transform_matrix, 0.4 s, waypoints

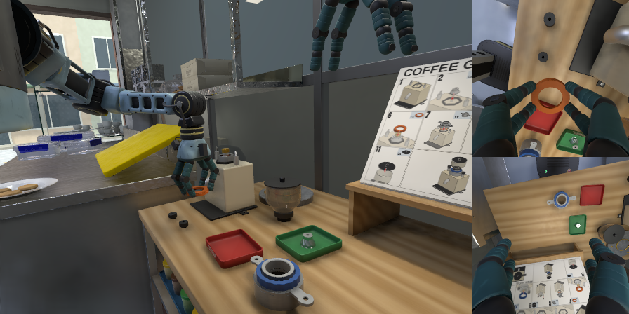R 564 -78 389, 0 0 -100, 0 100 0, 112, tips 19 -66 131, 19 66 131, -19 66 131, -19 -66 131. L 395 293 120, 0 1 -100, 91 42 0, 41, tips 19 29 131, 19 -29 131, -19 -30 131, -19 30 131. Base. Camera 256 -387 324, 35 92 -18, 93 -36 -6
right matrix: -1.000 0.000 -0.003 0.564 0.000 1.000 -0.002 -0.078 0.003 -0.002 -1.000 0.389; gripper: 0.112; thumb: 0.019 -0.066 0.131; index: 0.019 0.066 0.131; middle: -0.019 0.066 0.131; ring: -0.019 -0.066 0.131
left matrix: -0.424 0.906 0.001 0.395 0.905 0.424 0.006 0.293 0.005 0.004 -1.000 0.120; gripper: 0.041; thumb: 0.019 0.029 0.131; index: 0.019 -0.029 0.131; middle: -0.019 -0.030 0.131; ring: -0.019 0.030 0.131
base: 0.000 0.000 0.000

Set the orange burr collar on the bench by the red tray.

right matrix: -1.000 0.000 -0.002 0.564 0.000 1.000 -0.001 -0.078 0.002 -0.001 -1.000 0.389
left matrix: -0.521 0.854 0.000 0.373 0.854 0.521 0.000 0.269 0.000 0.000 -1.000 0.024; gripper: 0.027; thumb: 0.018 0.019 0.129; index: 0.019 -0.014 0.127; middle: -0.019 -0.014 0.127; ring: -0.019 0.014 0.127
